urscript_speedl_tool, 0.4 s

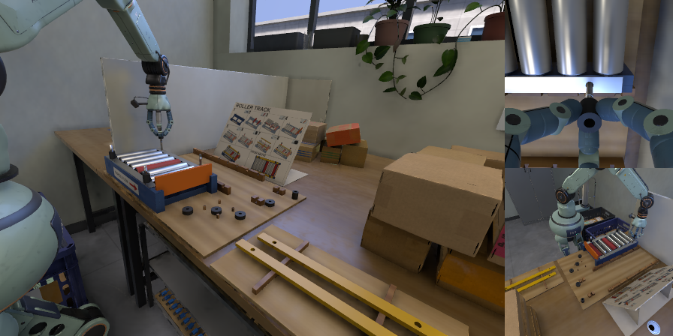R -356 211 931, 1 100 -1, -29 1 96, 14, tips 0 -15 146, 13 7 146, -13 7 146. Base. Camera 1108, 2 34 94, 100 -6 0

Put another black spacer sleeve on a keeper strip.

speedl(in_tool([0.002, 0.000, 0.020, 0.00, 0.00, 0.00]), a=5)
rq_move(254)
set_thumb([0.000, 0.000, 0.000])
set_index([0.000, 0.000, 0.000])
set_middle([0.000, 0.000, 0.000])
set_base([0.000, 0.000, 0.000])
